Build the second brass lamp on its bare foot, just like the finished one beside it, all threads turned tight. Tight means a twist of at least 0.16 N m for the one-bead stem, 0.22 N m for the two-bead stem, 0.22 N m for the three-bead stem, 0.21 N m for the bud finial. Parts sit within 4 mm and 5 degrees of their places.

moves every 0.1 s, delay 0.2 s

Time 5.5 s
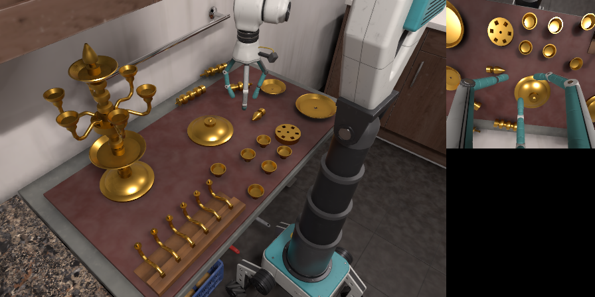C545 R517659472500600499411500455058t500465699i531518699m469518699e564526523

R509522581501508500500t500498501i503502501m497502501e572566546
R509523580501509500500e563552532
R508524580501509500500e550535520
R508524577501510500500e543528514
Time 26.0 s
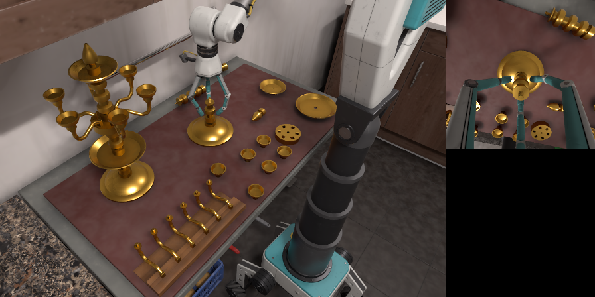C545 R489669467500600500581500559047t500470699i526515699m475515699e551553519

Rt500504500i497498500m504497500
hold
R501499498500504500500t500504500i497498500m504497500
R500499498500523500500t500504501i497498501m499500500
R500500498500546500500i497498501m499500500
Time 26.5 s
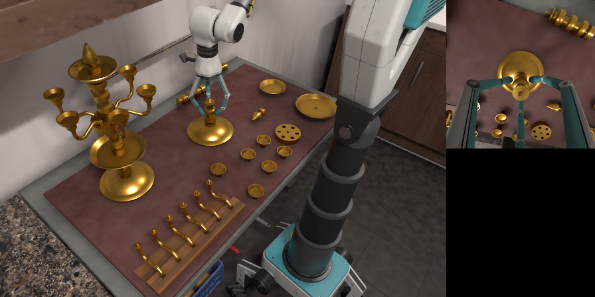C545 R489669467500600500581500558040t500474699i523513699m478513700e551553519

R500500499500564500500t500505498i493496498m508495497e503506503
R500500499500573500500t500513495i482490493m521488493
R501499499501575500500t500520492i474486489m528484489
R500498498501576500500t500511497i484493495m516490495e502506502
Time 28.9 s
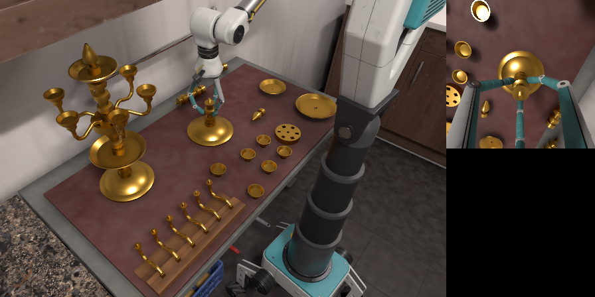C545 R489670467500600500455500590033t500477698i520510699m480510699e557573523

R500498499500552500500
R500498499500529500500i482491494
hold
hold
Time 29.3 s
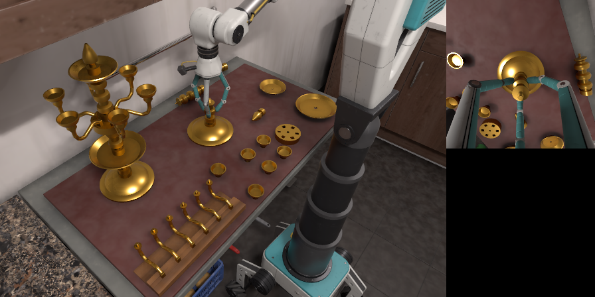C545 R489670467500600500516500599033t500478698i520511699m480510699e558576524

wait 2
Rt500507498i491495497m510494497
Rt500501500i500500501m500500501
Rt500499500i501501500m499500500
R500498498500496500500t500499500i501501500m499501500
R500499498500477500500t500498499i502501499m499501499e498492500
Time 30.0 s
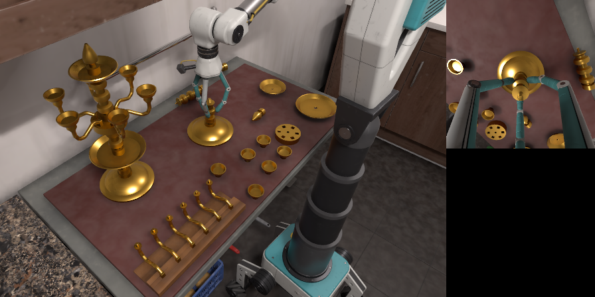C545 R489670467500600500521500598036t500476699i521511699m478511700e558577524

R500499498500453500500t500498500i502501500m498501500
R500499499500435500500t500497500i503501500m498502500
R500499498500427500500t500498500i502501500e496485500
R500499498500425500500t500498500i502502500
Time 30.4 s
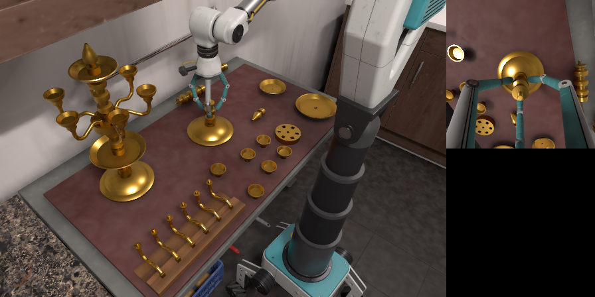C545 R489670467500600500481500598041t500473699i524512699m476512699e557574524

R500499498500425500500m499501500e495483499
R501499498500425500500t500498501m499501500
R500499499500425500500
R501499499500424500500e496488498
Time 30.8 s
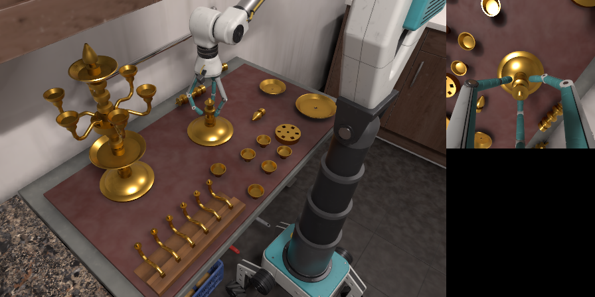C545 R489670467500600500414500551045t500471699i525514699m475514699e556569523

R500499499500424500500
R500499499500424500500i501501501m500501500
R500499498500425500500e498488499
R500499499500425500500
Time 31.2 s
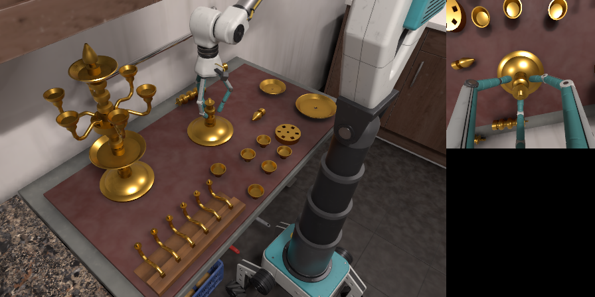C545 R489670467500600500402500479046t500470699i525514699m474514699e555566523

R500499499500425500500
R500500498500424500500e497490498
R500500498500424500500
R500499499500424500500
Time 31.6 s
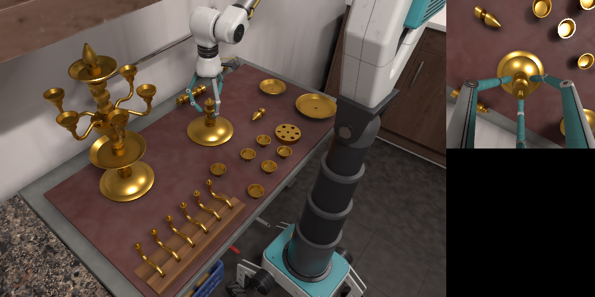C545 R489670467500600500461500408047t500470699i527515700m474515699e554562522

R500499498500424500500e496490497
R500499499500425500500
R500499499500425500500
R500499498500425500500e498492499
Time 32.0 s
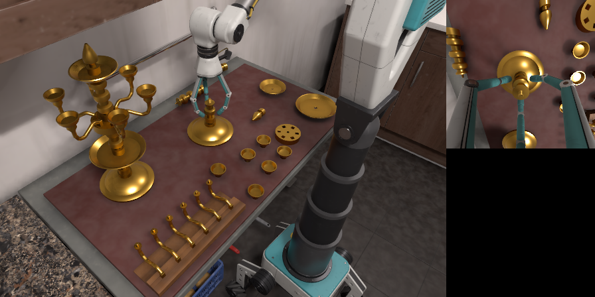C545 R489670467500600500535500406047t500470699i527515700m474515699e553559521

R500499499500424501500
R500499498500424501500
R500500499500424500500e498493498
R500499498500424500500
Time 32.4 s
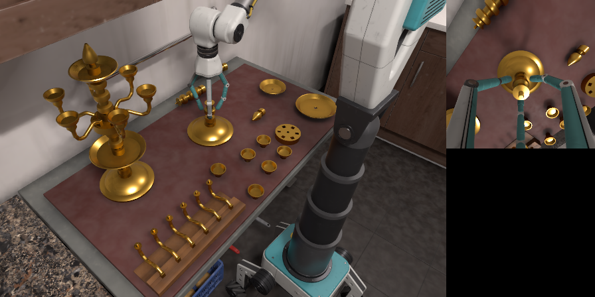C545 R489670467500600500593500464047t500470699i527515700m474515699e552556520

R500499499500428500500
R501499498500448500500
hold
hold
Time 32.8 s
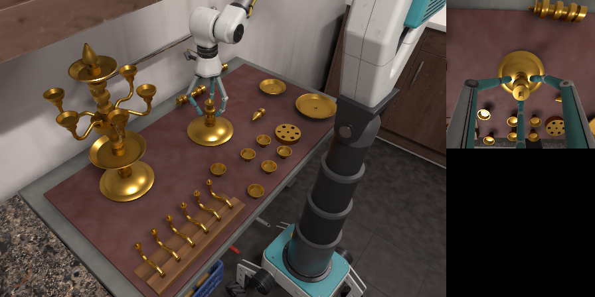C545 R489670467500600500586500551047t500470699i527515700m474515699e551554520

R500499499
hold
hold
Rt500505500i495497500m504497500
hold
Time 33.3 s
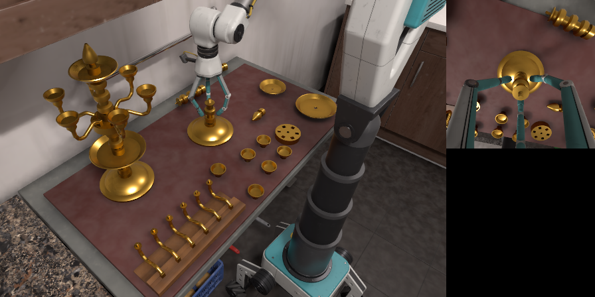C545 R489670467500600500581500559047t500470699i527515700m474515699e551554520

Rt500505500i495497500
R500499498500504500500i496498499m503498500
R500499498500523500500t500510497i486492495m513492496e500500500
R500500498500546500500t500517494i478487491m522487492
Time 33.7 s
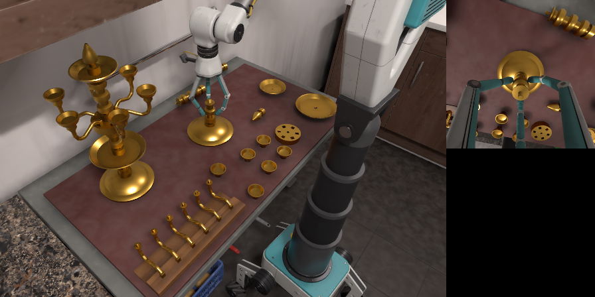C545 R489670467500600500581500558038t500475700i522512700m478513699e551554520

R500499498501564500500i478489492e502503502
R500499499501573500500t500514496i480490493m517488493
R500498499501575500500t500512497i480491494m516488494e503506504
R500498499500576500500
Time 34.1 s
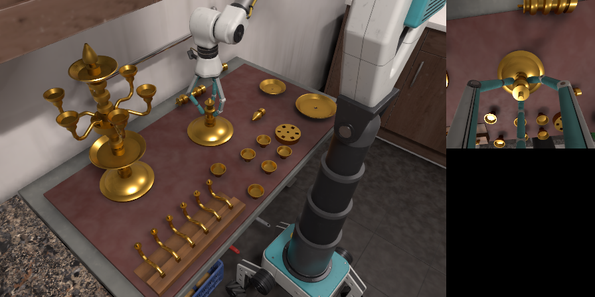C545 R489670467500600500600500502033t500478698i521511699m481512699e551555520

R500498498500576500500e503507503
R500498498500576500500i482492494m515489495
R500498498500575500500t500512497e502507502
R500499498500575500500
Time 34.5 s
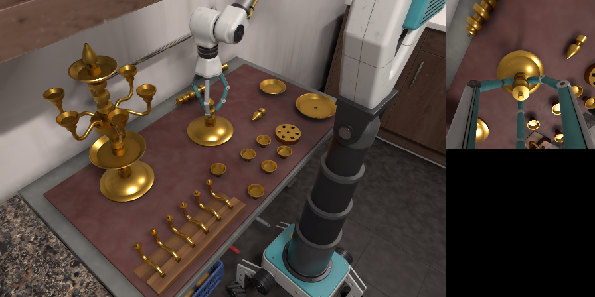C545 R489670467500600500567500426033t500477698i521511699m480512699e552558521

R500499498500575500500t500511497e502508502
R500499498500576500500
R500498498500576500500t500513496i480492494m516489494
R500498498500576500500t500514496i479491493m517488493e503510502
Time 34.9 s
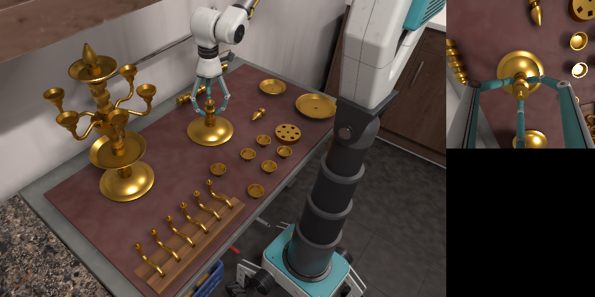C545 R489670467500600500489500401033t500477699i521511699m480512699e553561522

R499499498500576500500t500511497i483494495m514490495
R499499499500576500500e502508501
R500499499500576500500
R500498499500576500500
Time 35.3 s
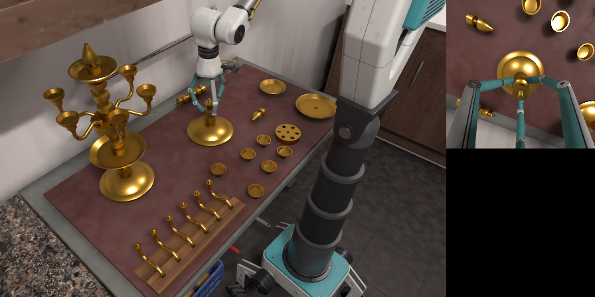C545 R489670467500600500417500444033t500477699i520511699m480511699e554564523

R500498499500576500500t500514496i480492494m517489494
R500499499500575500500t500512497i483493495m515490495e504511502
R500499499500575500500
R500499499500575500500t500511497m514490495
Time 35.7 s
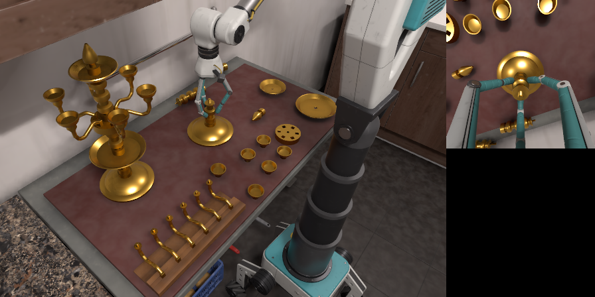C545 R489670467500600500401500515033t500477699i520511699m480511699e555567523

R500499499500576500500e504514501
R500499499500576500500
R500499498500576500500
R500499498500572500500e505514501
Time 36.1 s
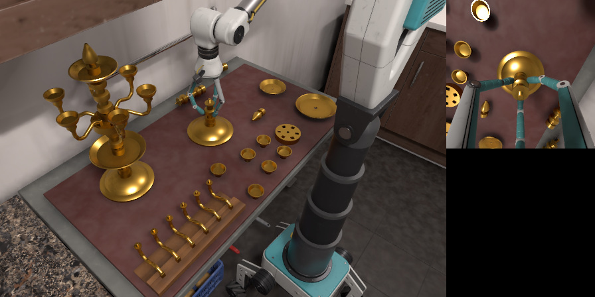C545 R489670467500600500446500584033t500477699i520511699m480511699e557571524

R500498498500552500500
R500498499500529500500
hold
hold
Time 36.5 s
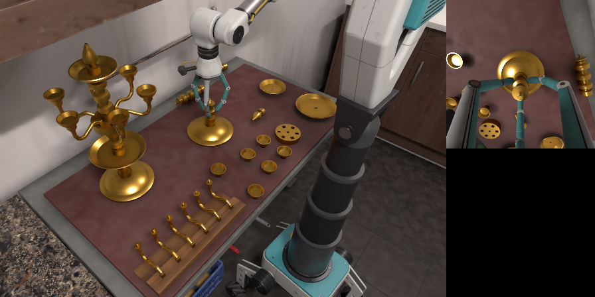C545 R489670467500600500518500598034t500477699i520511699m479511699e558576524

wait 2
Rt500506499i492497498m508495498
Rt500499500i500500501m500500501
Ri501500500m499500500
R500499498500497500500t500499500i501501500m499501500
R500499498500477500500t500499500i501501499m499501499
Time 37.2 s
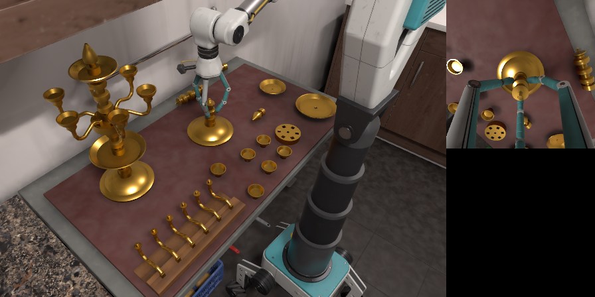C545 R489670467500600500521500598037t500475699i521512700m478512700e558576524

R500499498500453500500t500498500i502502500m498501500
R500499498500435500500t500496500m497502500e496486500
R501500498501427500500t500498500i503501500m498501500
R500499498501425500500t500498500i503501500m499501500
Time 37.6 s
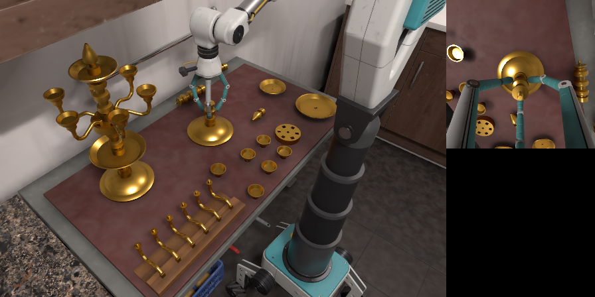C545 R489670467500600500491500600041t500473699i523513699m476513699e558575524

R500499499500425500500i502501500e496485499
R500499499500425500500m499501500
R500499499500425500500
R500500498500424500500e497487499
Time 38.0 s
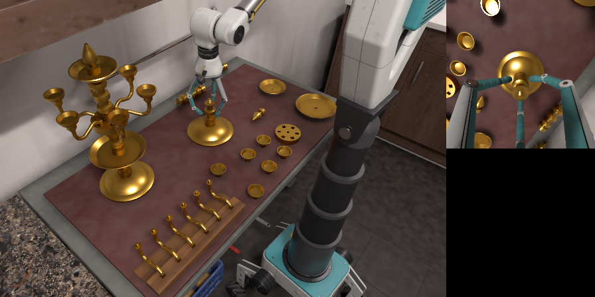C545 R489670467500600500414500551046t500471699i526514699m475514699e556569523

R500499499500424500500
R500499499501424500500
R500499499501424500500t500499500e495488497
R500499499501424500500
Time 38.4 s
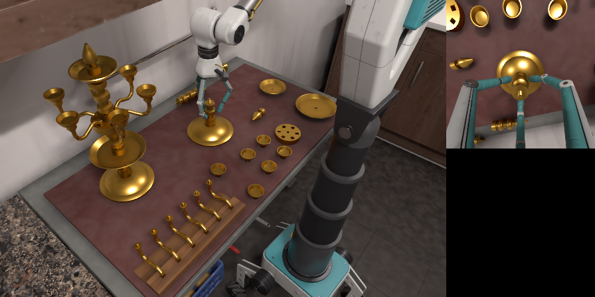C545 R489670467500600500405500468046t500471699i525514699m474515699e555565523

R500499498500425500500
R500499498500425499500e496490497
R501499498500425500500
R500499499500424500500
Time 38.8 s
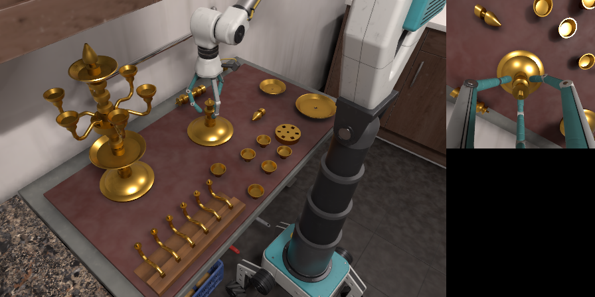C545 R489670467500600500461500408047t500470699i525514699m474515699e554562522

R500499499500424500500e496491497
R500499499501424500500
R500499499500424500500
R500499498500424500500e498492499
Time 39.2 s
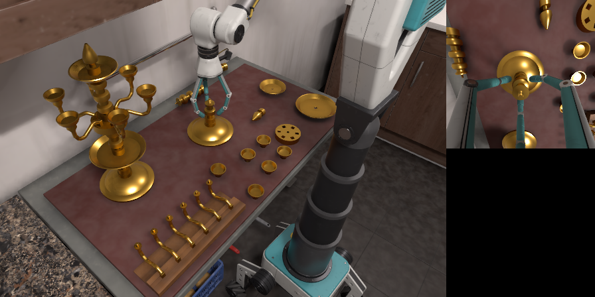C545 R489670467500600500544500410047t500470699i525514699m474515699e552558521

R500499499500425500500
R500499498500425500500e498491498
R500500498500425500500
R500499498500424500500e498493498
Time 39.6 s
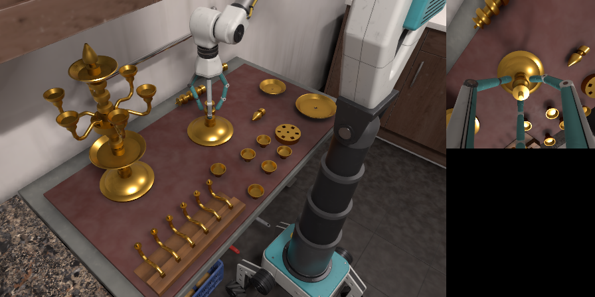C545 R489670467500600500593500464047t500470699i525514699m474515699e552556520

R500499499500428500500
R500499499500448501500
R500500498500471500500
hold
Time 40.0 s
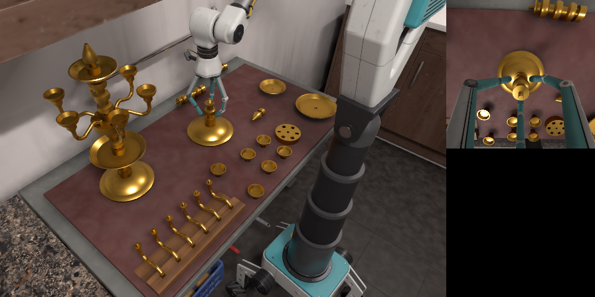C545 R489670467500600500586500551047t500470699i525514699m474515699e551554519

hold
hold
hold
R501499499t500505500i496498500m505498500
Rt500510500m508495500
